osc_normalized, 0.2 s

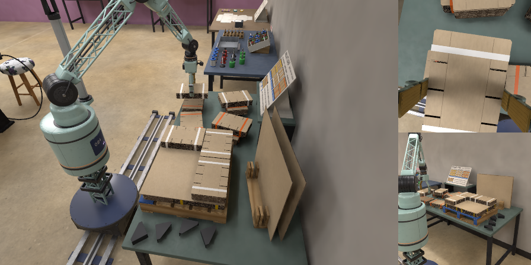R 595 610 174, 1 1 -100, 12 -99 -1, 150. Base. Camera 940 -961 1055, -15 76 -63, 98 17 -3

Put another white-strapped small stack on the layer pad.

[0.015, -0.242, 0.147, 0.001, -0.004, -0.020, -0.60, 0.000, 0.000, 0.000]
